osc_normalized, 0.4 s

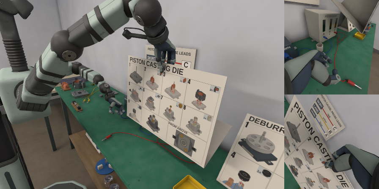R 462 -540 447, 7 0 -100, 96 25 7, 0, tips 13 32 104, 18 42 105, 4 40 103, -12 37 102. L 444 -181 105, -52 -59 -61, -84 49 24, 13, tips 14 -22 90, 14 -57 91, 5 -36 62, -8 -34 55. Base. Camera 75 -927 570, 56 74 -38, 80 -60 0

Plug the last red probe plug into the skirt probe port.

[0.001, -0.002, -0.001, 0.000, 0.000, 0.000, 1.00, 0.000, 0.000, 0.000, 0.000, 0.000, 0.000, 0.000, 0.000, 0.000, 0.000, 0.000, 0.000, -0.186, -0.114, -0.167, 0.028, -0.328, -0.544, 0.69, 0.000, 0.000, 0.000, 0.000, 0.000, 0.000, 0.000, 0.000, 0.000, 0.000, 0.000, 0.000, 0.000, 0.000, 0.000]
